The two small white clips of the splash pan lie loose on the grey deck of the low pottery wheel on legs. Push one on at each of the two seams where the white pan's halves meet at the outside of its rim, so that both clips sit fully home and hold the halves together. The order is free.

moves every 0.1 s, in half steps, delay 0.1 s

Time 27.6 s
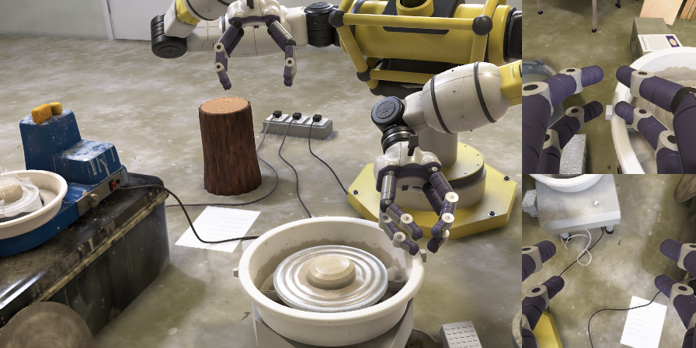C526 R486644685496583444400499506145t529412735i529583735m471583735r471417735e413637798 L572695552504545411400499495018t530522735i529478735m471478735r471522735e673615591

R502538418487508501500t500508500i500488500m500488500r500512500e505526458 L498494499
R504538419486508503500t500509500i500488500m500488500r500512500 L499490497501502498500e498474506
R504540419486508503500t500509500i500488500m500488500r500512500 L500488496e500464507
R504540419486508503500t500509500i500488500m500488500r500512500 L500482496500504500500e502464508
R505544418486510503500t500509500i500488500m500488500r500512500 L501488498501502498500e504476505
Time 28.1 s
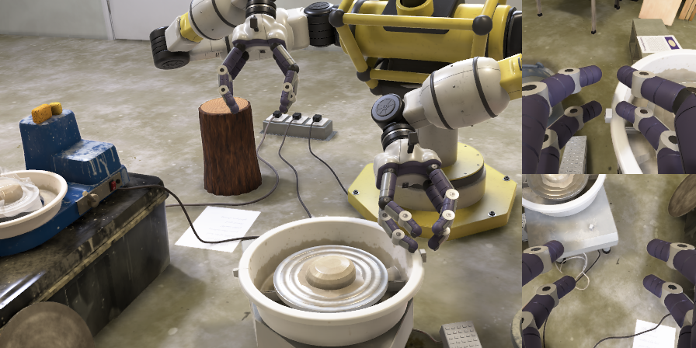C526 R486654664489578438401498514114t529425734i529565734m471565734r471435734e414643784 L571692551503545411400500496020t530523734i529477735m471477735r471523735e673611592

R508544420486510503500t500510500i500488500m500488500r500512500 L501490498501502498500e505484503
R510548424486510503500t500512500i500488500m500488500r500512500e517552447 L500492500
R512552425485510502500t500512500i500488500m500488500r500512500e520562449
R515558427485510502500t500512500i500488500m500488500r500512500
R519556432483510504500t500512500i500488500m500488500r500512500
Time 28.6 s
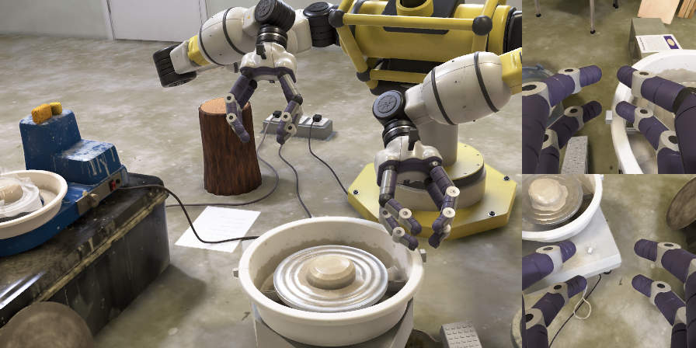C526 R488668641481571432403498524075t529444735i529545735m471545735r471455735e420657766 L572691551503546411400501497020t530523734i529477735m471477735r471523735e673608593

R524562440485510505500t500512500i500488500m500488500r500512500
R529570443486510503500t500512500i500488500m500488500r500512500
R531572447485510502500t500512500i500488500m500488500r500512500e531556458
R530572448483510504500t500512500i500495500m500495500r500505500e531556463
R528574452485510505500t500512500i500495500m500495500r500505500e531556465
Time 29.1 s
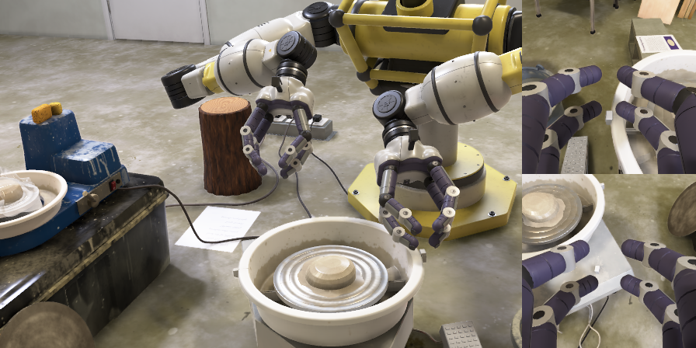C526 R493683627473563427406498534040t529462735i529528735m471528735r471472735e426668756 L572691551503546411400501497020t530523734i529477735m471477735r471523735e673607593

R526578452487510501500t500501499i500497499m500497499r500503499e534560469
R517580454487508501500t500508497i500483495m500483495r500517495e532558480
R508580458489506502500t500502499i500497499m500497499r500503499e527558491
R501572468492504502500t500513497i500486495m500486495r500514495e526566504
R495564473493504500500t500499502i500508503m500508503r500492503e527574513
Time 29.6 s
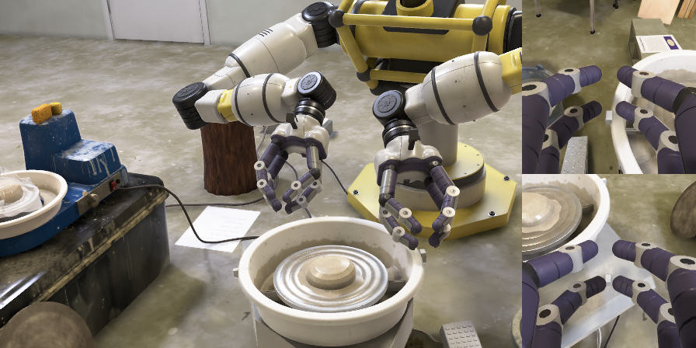C526 R497703615465555424409499542020t529473733i529518732m471518732r471482732e434682748 L572691551503546411400501497020t530523734i529477735m471477735r471523735e673607593

R493544481t500500502e523564517
R495532490e516550515
R496516495497500501500e510528511
hold
hold
